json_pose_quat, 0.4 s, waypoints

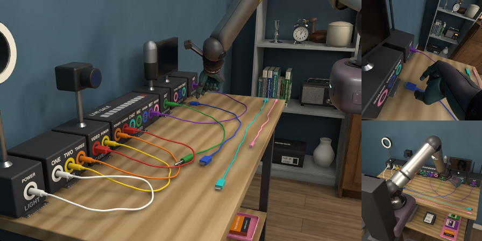R 589 -290 848, 39 -5 -92, -11 -99 0, 17, tips 15 25 124, 15 70 125, 6 43 74, -10 40 66, -21 39 59. Base. Camera 184 998 1196, 33 -89 -32, -94 -35 0
{"arm": {"position": [0.589, -0.290, 0.848], "rotation": [0.012, 0.978, -0.054, 0.201], "gripper": 0.017, "thumb": [0.015, 0.025, 0.124], "index": [0.015, 0.070, 0.125], "middle": [0.006, 0.043, 0.074], "ring": [-0.010, 0.040, 0.066], "little": [-0.021, 0.039, 0.059]}, "base": [0.000, 0.000, 0.000]}

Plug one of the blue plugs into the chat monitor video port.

{"arm": {"position": [0.604, -0.292, 0.822], "thumb": [0.015, 0.026, 0.124], "index": [0.015, 0.069, 0.125], "middle": [0.006, 0.044, 0.074]}}
